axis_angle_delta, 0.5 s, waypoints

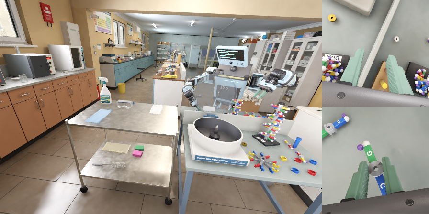R 620 -164 69, -19 64 -75, 95 30 1, 22. L 640 254 316, 31 -39 -87, -78 -63 0, 36. Base. Camera 1896 136 618, -79 -47 -40, -54 84 6

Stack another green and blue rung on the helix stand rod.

right position: -8.9 9.0 14.5; rotation: -0.17 -0.09 0.98 20.2; gripper: 0.0
left position: 0.0 0.0 0.0
base: 0.0 0.0 0.0
